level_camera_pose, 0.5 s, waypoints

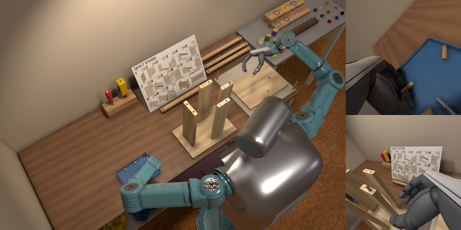R 348 1206 958, -38 58 -72, -74 27 62, 38, tips 15 20 124, 21 74 125, 4 73 125. L -220 1577 505, 0 100 -1, 85 1 52, 6, tips 18 -32 107, 18 -62 108, 6 -43 75. Base. Camera 2397, -2 86 51, 100 2 0
R587802489462558428426527562038t500500500i500500500m500500500 L445894376500600499585501552006t500500500i500500500m500500500 B500500500

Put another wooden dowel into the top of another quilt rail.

Rt500499500 L445895376500600499585501552000t500497500i501507500
